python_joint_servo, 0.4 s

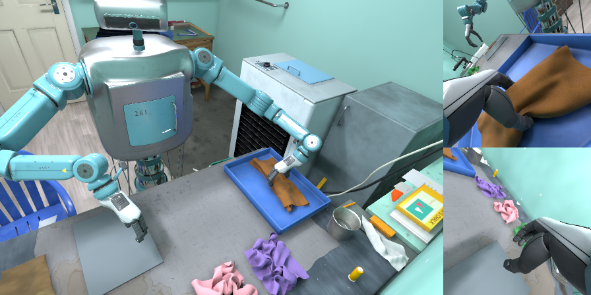R joints 58 57 -64 122 40 -62 46, 488 -197 133, 8 3 -100, 94 34 9, 45, tips 15 17 124, 21 76 125, 4 77 125. L joints 54 46 -41 42 96 -93 -112, 471 423 20, 0 -3 -100, 11 99 -3, 65, tips 15 -6 124, 21 -85 125, 4 -86 125. Torso joints 318. Base. Camera 945 -253 814, -62 46 -64, 53 84 9
right.servo_j([1.008, 0.990, -1.118, 2.123, 0.698, -1.088, 0.801])
right.gripper.move(0.045)
right.move_thumb(0.015, 0.017, 0.124)
right.move_index(0.021, 0.076, 0.125)
right.move_middle(0.004, 0.077, 0.125)
left.servo_j([0.942, 0.801, -0.721, 0.731, 1.681, -1.619, -1.963])
left.gripper.move(0.065)
left.move_thumb(0.015, -0.006, 0.124)
left.move_index(0.021, -0.085, 0.125)
left.move_middle(0.004, -0.086, 0.125)
torso.move(0.318)
base.move(0.000, 0.000, 0.000)

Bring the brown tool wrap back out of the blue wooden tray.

left.servo_j([0.944, 0.797, -0.722, 0.722, 1.682, -1.622, -1.969])
left.gripper.move(0.041)
left.move_thumb(0.016, -0.024, 0.123)
left.move_index(0.020, -0.073, 0.124)
left.move_middle(0.004, -0.081, 0.124)
